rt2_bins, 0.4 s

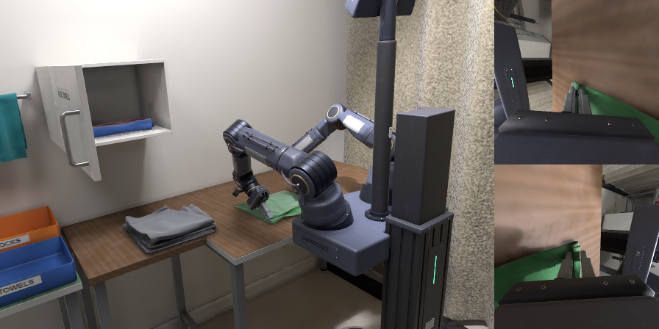R 411 -144 26, -75 -2 -66, -66 -1 75, 15. L 408 110 23, -75 -2 -66, 66 1 -75, 4. Base. Camera -718 958 665, 80 -53 -28, -57 -82 -6

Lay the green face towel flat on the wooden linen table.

0 141 129 140 130 90 128 220 128 128 128 128 128 128 255 128 128 128
